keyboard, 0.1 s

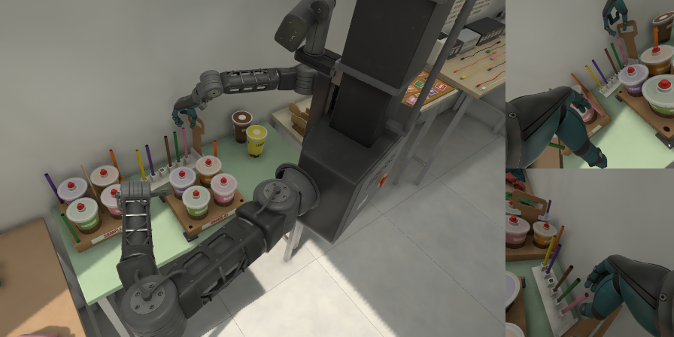R -204 906 1036, 0 100 0, -96 0 27, 29, tips 15 25 124, 23 69 125, 6 69 125, -10 40 66. L -296 929 657, 0 100 0, 48 0 -88, 89, tips 14 5 124, 24 -98 126, 6 -99 125, -10 -40 66. Base. Camera 1151, 4 74 67, 100 -6 0

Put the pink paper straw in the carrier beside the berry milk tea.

R> a3 w4 x1
